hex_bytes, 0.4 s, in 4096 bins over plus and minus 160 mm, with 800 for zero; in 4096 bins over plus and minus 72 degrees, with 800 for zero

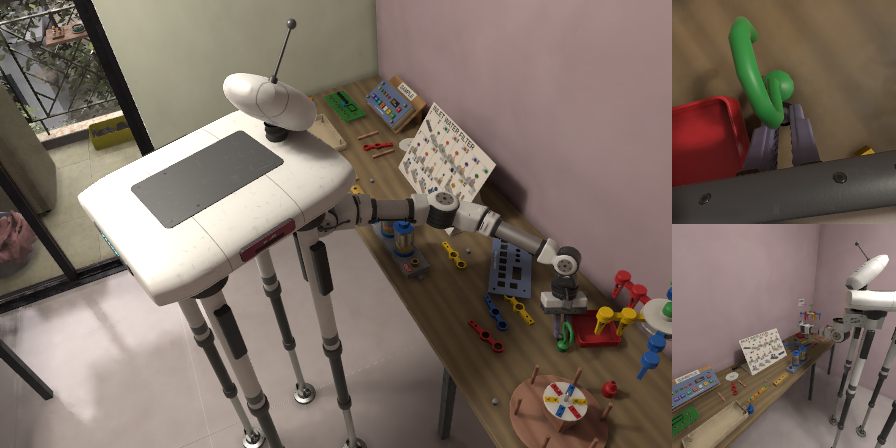R 515 1307 823, -1 91 -42, -100 1 5, 13. Base. Camera 1334, -7 70 71, 100 10 0

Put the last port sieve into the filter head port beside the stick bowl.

795808701800800800F95800800800
